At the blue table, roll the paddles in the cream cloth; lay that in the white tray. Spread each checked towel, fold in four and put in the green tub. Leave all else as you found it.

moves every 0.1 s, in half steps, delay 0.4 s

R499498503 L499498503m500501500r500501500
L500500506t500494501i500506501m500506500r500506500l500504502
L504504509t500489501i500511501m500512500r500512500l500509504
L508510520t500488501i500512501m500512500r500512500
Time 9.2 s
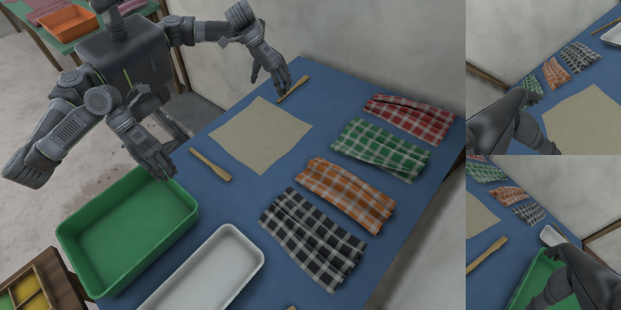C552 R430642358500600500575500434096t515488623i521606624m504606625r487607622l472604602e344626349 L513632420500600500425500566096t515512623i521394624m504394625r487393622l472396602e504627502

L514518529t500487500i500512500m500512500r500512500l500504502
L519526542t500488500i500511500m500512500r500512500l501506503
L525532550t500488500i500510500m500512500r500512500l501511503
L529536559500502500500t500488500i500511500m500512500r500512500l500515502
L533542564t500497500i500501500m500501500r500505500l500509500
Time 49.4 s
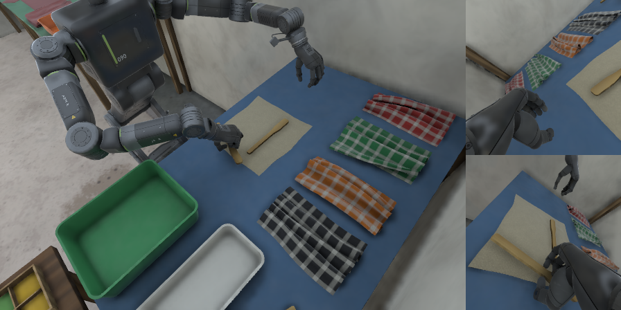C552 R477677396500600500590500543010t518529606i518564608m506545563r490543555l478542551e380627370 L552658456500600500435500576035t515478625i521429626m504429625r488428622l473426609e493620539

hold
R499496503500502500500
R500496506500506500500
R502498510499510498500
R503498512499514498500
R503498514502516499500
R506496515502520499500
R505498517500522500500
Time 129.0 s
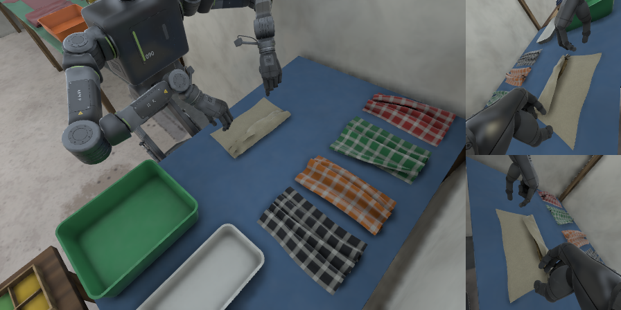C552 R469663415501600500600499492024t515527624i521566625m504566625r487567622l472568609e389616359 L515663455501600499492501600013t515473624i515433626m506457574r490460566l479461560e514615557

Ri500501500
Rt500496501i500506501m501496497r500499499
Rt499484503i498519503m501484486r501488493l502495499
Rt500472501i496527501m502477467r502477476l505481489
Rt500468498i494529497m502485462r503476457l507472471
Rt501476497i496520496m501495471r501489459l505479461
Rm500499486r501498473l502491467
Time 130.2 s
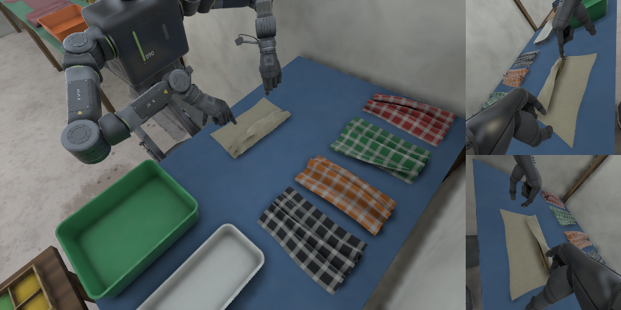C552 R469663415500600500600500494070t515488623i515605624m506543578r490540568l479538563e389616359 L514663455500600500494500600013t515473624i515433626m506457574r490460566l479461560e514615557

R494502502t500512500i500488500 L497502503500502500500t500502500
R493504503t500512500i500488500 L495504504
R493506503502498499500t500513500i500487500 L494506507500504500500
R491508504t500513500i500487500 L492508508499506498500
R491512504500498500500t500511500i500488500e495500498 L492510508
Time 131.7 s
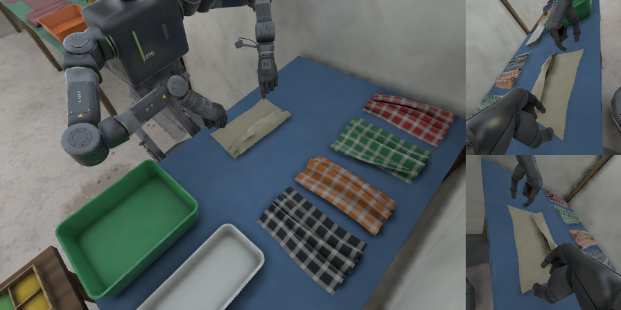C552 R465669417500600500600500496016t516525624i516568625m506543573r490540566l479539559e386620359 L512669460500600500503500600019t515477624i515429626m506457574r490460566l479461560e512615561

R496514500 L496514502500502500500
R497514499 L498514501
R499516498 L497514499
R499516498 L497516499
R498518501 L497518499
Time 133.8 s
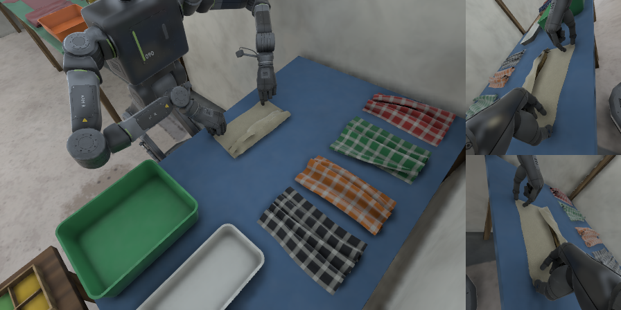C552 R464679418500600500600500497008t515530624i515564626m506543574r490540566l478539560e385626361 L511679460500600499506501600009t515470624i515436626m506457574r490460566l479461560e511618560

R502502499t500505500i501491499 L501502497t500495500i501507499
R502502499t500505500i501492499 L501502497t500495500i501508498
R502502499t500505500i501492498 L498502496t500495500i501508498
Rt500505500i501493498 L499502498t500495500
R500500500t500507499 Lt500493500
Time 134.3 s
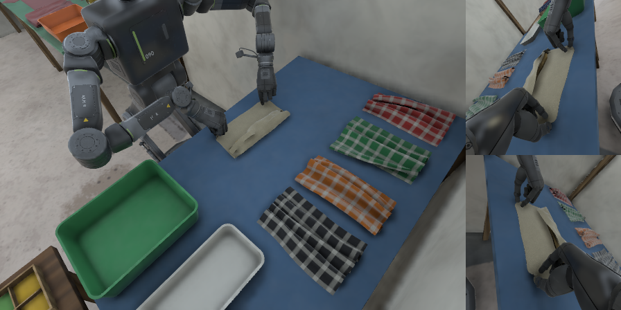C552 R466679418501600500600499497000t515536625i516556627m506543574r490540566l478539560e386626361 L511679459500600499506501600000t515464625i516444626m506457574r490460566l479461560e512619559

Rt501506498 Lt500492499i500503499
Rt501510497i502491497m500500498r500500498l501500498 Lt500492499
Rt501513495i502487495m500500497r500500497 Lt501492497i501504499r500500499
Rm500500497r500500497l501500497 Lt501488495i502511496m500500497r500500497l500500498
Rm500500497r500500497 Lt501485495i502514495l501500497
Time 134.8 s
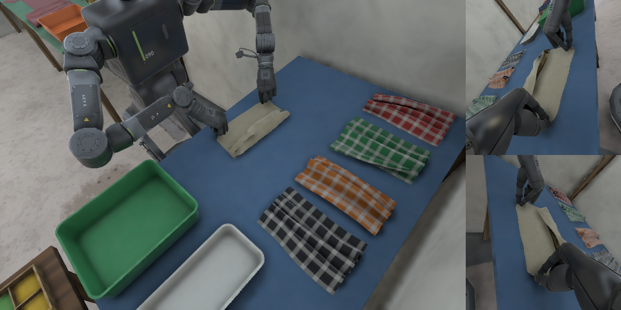C552 R466679418500600500600500497000t515539625i516552626m506543574r490540566l478539560e386626361 L511679458500600500506500600000t515460626i517449625m506457574r490460566l479461560e512619559

Rm500500497r500500497l501500498 Li502513495m500500497r500500497
Rm500500497r500500497l500500498 Lt502486496m500500497r500500497l501500497
Rm500500497r500500497l500500498 Lm500500497r500500497
Rm500500497l500500498 Lt502485495m500500497r500500497l500500498
Rm500500497r500501497l500501498 Lm500500497r500500497l500500498
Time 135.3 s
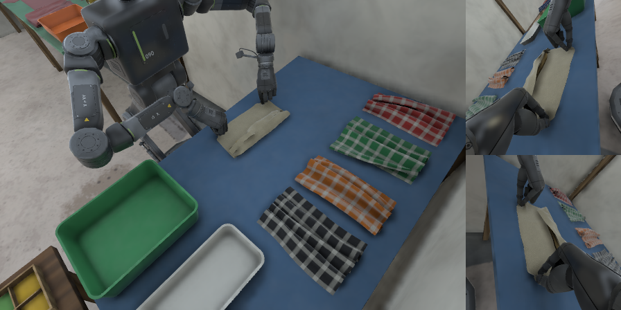C552 R466679418500600500600500497000t515539625i516552626m506543569r490540562l479539556e386626361 L511679458500600500506500600000t514458625i517449625m506457571r490460563l479461557e512619559

Rm500500497l500501498 Lm500500497l500500498
Rm500501498 Lm500500497r500499498l500499498
Rr500501499l500501499 Lm500500497
Rt502516494i503484494m500501499 Lt503481494i503515494m500499498l500499499
R499498498t502517494r499501499l500501499 L500498500t503480493r499499499l500499499
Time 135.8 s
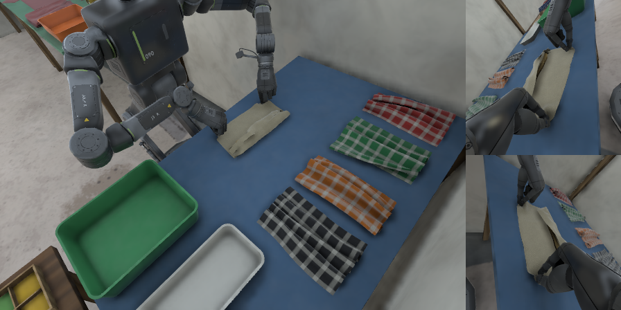C552 R466679418500600500600500497000t515539625i516552626m506543564r490541557l479540552e386626361 L511679458500600500506500600000t513459626i517450625m506456566r491461559l479461553e512619559

R501492497r499501499 L502494499i503516493m500499499
R500488496i500484493 L502490499t503479493i503517493r499499499l500499499
R500482496t502518494i500484493r500501500 L504484498r500499499
R500480496e501482493 L501480497r500498499
R500478496t505512496 L503478497
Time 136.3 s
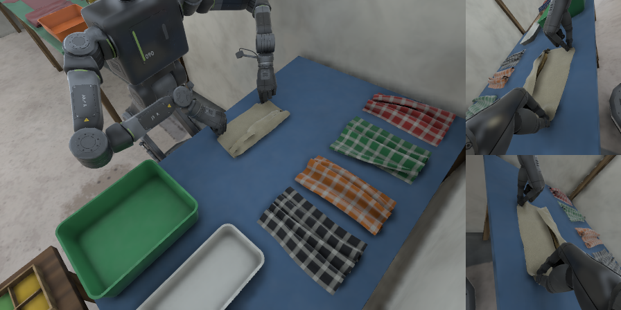C552 R466679418500600500600500497000t515540625i520550625m506545563r490542556l478542551e386625361 L511679458500600500506500600000t513459626i517450625m506455563r490459557l478459551e512619559

R500480494 L503478497t504479493
R500480494 L503478497
R500482496 L501480497
R500484496t506497502i498505502m500500503r500499502l501499502 L501484497t502499499i499500500m500501503r500501502l501501502
R501488497m500499506r500498505l501498505 L502488499m500501507r500502505l501501505
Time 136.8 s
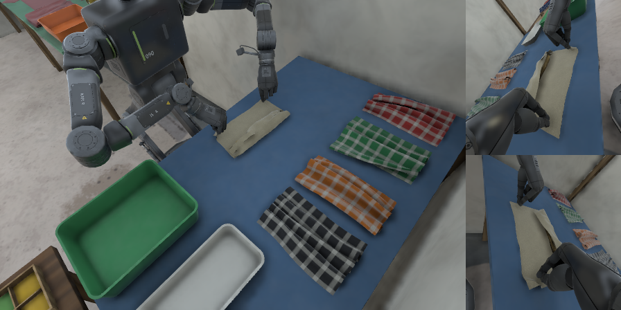C552 R467675417500600500600500497000t509546623i518545624m506545563r490543556l478542551e386622360 L512675458500600500506500600000t513458626i518450625m506455563r490457556l478459551e512618559

R499492498t507507498i500495498 L500492500t502499498i500499500m500501508r500502507l501502506
Rt507503499i500498499m500500501r500500501l500500501 Lt501496498i500502499m500500506l500501505
Ri501499500m500500501r500501500l500501500 Lt501494498i501503499m500500503
Rr500500501 Lt501497499i500499500r500500502
Rt506502500i501499500m500500501r500500501 Lm500500502l500500501
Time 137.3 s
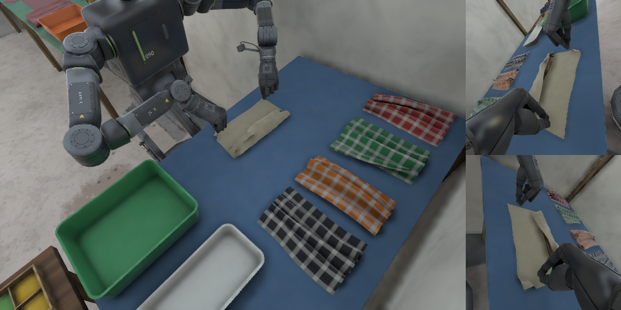C552 R467672416500600500600500497000t508544623i517548625m506544568r490541561l479540555e386620360 L513672457500600500506500600000t514460625i517448626m506456569r490459561l479460555e513617559

Rt505500500i500501500l501500500 Li500498500r500500502
Rt505498501i500502501m500500502r500499501l501499502 Lt501497499
Rt505497501i500504502m500500503r500499503l501499503 Lm500500501l501500501
Rm500500503r500499503l500499503
Rt505503499i501500500m500500502
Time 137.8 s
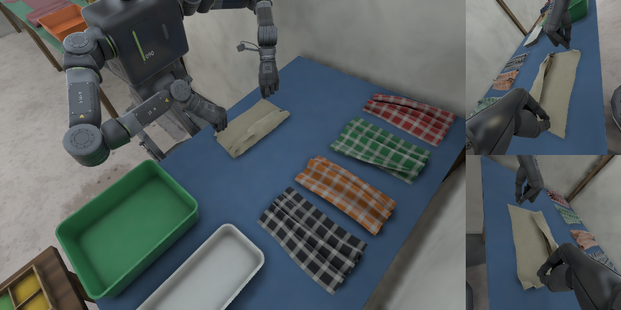C552 R467672416500600500600500497000t509544623i518548625m506544569r490541561l478541555e386620360 L513672457500600500506500600000t514461625i517450625m506456573r490460565l478461559e513617559

Rm500500499r500500499l500500499 Lt501496499
Rm500500498r500501498l500501498
Ri500497499m500500497r500501498
Rr500501498l500501498
Rm500500498
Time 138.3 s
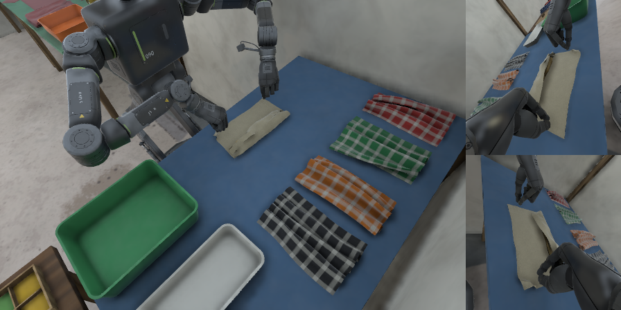C552 R467672416500600500600500497000t511543623i519551626m506544571r490540564l479539558e386620360 L513672457500600500506500600000t514461625i518450625m506456574r490459566l479461559e513617559

Rt502503499
Rr500500499
hold
hold
Rl501500500
hold
Ri500498499
hold
Rt502502499
Lt501497499
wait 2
Rt502500500i501500500 Lt501499499i500496501
Rt502491501i500508502m500500503r500500502l500500501 L497498499t501508500i499486502
Rt502481501i499519502m500500505r500500503l500500502 Lt501519500i498476502
Rt501480500i498521500m500500505r499501503 Lt501521500i498475500
Ri498514499m500500503r500500502l500500502 Lt500514499i498481498
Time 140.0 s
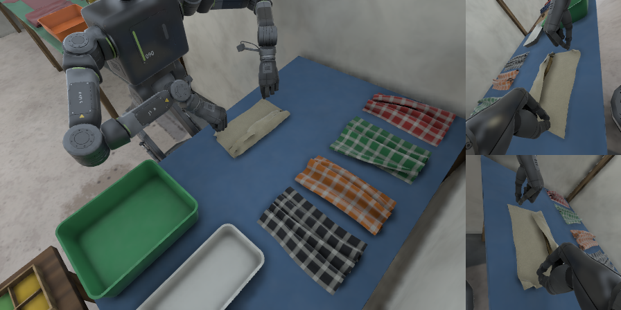C552 R467672416500600500600500497000t512542623i520551625m506544568r490541561l479541555e386620360 L513672457500600500506500600000t514462625i518450625m506456574r490459566l479461559e513617559

Rt501495500i498506499r500500502 Li499493498
Ri498501500
Rr500499501l500499501
R500498500i499499500r500499501 L497498499
R500500500t500501500 L495498498t500499501i500501500
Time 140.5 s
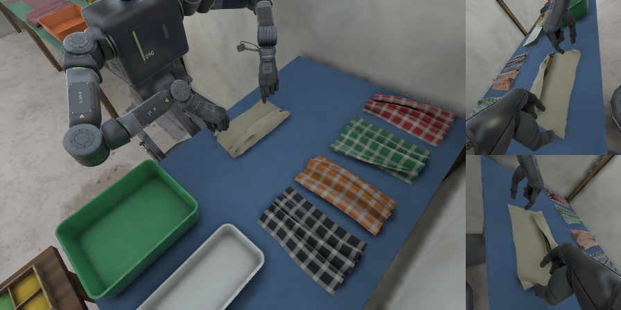C552 R467672416500600500600500497022t514521623i518573626m506544574r490541564l478540558e386620360 L513672457500600500506500600029t515483624i515422626m506456574r490459566l479461559e513617559

R501500502t501501500i499499499l501499501 L495500498
L493500499t500499500
R499500503t501501501 L493502499
R499502503 L492500497
R499502503 L492502497
R501502502 L492502497
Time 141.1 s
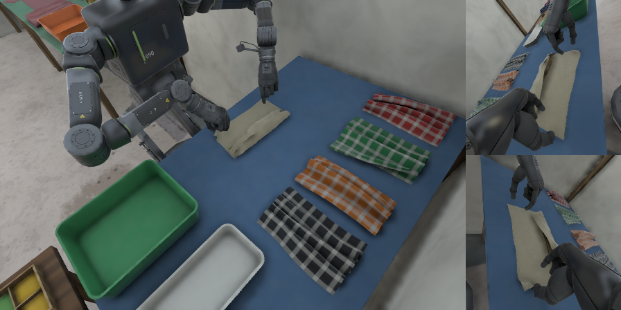C552 R467672416500600500600500497021t515522624i516571625m506544574r490540566l479539560e387620360 L512672457500600500506500600028t515483625i515424625m506456574r490459566l479461559e513617558

R501502502
R499504503 L495502498
R498504501 L495502498
R498504501 L495504498
R500504500 L497504499
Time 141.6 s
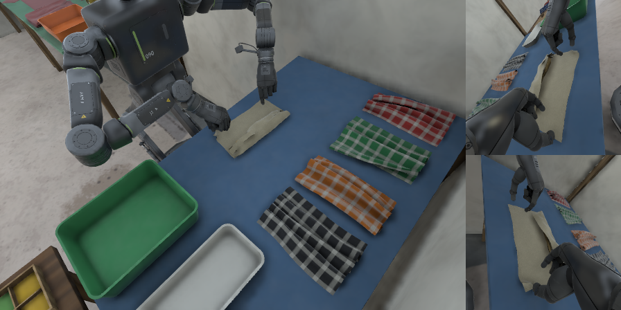C552 R468673417500600500600500497020t515522625i515571625m506544574r490540566l479539560e388621360 L511673456500600500506500600028t515483624i515424625m506456574r490459566l479461559e513618558

R498508501 L497508499
R498512501 L498512501
R498516501 L498516501e502500499
R497518499 L498518501e501500497
R497518499 L499518498
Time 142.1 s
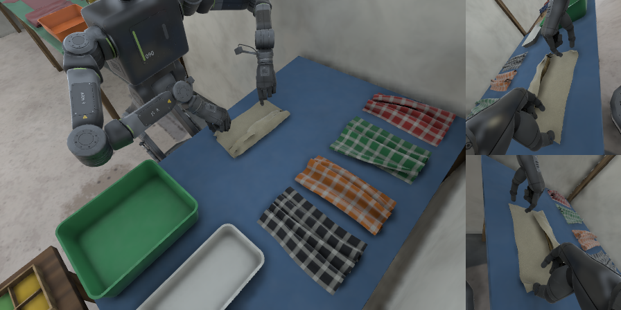C552 R468674417500600500600500497020t515522625i515571625m506544574r490540566l479539560e388622361 L510674456500600500506500600028t515483624i515424625m506456574r490459566l479461559e513619557

R497514499 L497514499
R498512501 L497512499
R500506500
L500502500
hold
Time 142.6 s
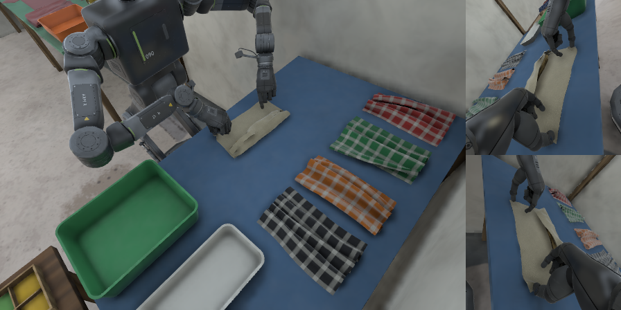C552 R468679417500600500600500497020t515522625i515571625m506544574r490540566l479539560e387625361 L510679456500600500506500600028t515483624i515424625m506456574r490459566l479461559e513620557

hold
Rt500506500i500496500 L499502498t500496500i499505500
R502502499 L498502496i500505500
R504502498t500506500i499496500 L500502494t500496500i500505500
R504502498t500506499i499496500 L500502494t500496500i500506500
R504502498t500506499i500496500 Lt500496500
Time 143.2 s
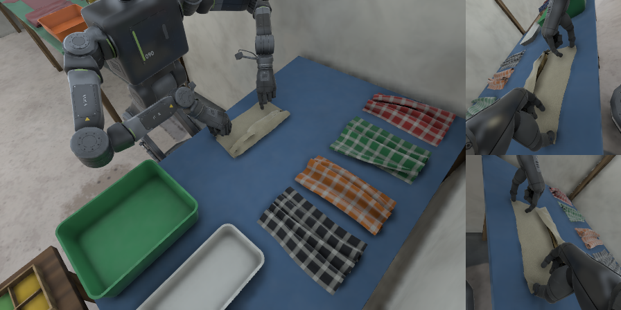C552 R468679417500600500600500497019t515523625i515571625m506544574r490540566l479539560e387625362 L510680456500600500506500600027t515482624i515425625m506456574r490459566l479461559e513620557

R504502498t500505500i500495500 L498502496t500496500i500506500
R504500498i500495500 L500502496t500496500i500506500
R504500498t500504500i500495500 L500502494t500496500i500507500
R504502498t501505500i501494500 Lt501496500i501507499
R504502500t501505500i501494500 L498504496t500496500i501507499
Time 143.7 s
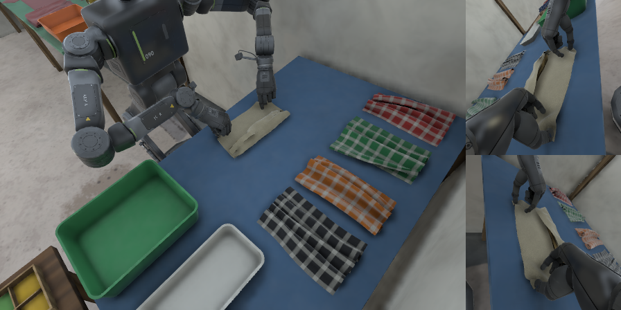C552 R469679417500600500600500497008t515531624i515565625m506544574r490540566l479539560e388625362 L510679455500600499506501600018t515477624i515431626m506456574r490459566l479461559e513621556

R504502500t500505500i501494500 L498504496t500496500i501507500
R504502498t500505500i501494500 L498502494t500496500
Rt500505500i501493500 L498504496t500496500i500506500
Rt500505500i501493499 L498504496t500496500i501507499
Rt500507499i501493498 Lt500495500i501507499
